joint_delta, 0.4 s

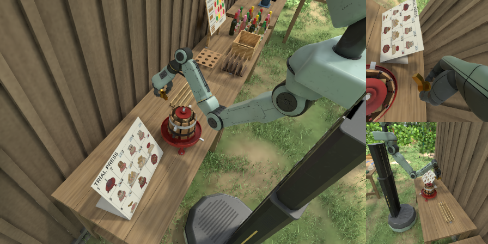R joints 2 31 100 25 -108 -67, 669 49 322, 20 -23 -95, 32 94 -16, 16, tips 20 32 148, 20 80 150, 9 54 76, -13 52 67. Torso joints 784. Base. Camera -25 667 1158, 42 -50 -75, -70 -71 8

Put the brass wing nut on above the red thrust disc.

R499502496499502500485t501517496i502482495m500500500r500499500 B409501489
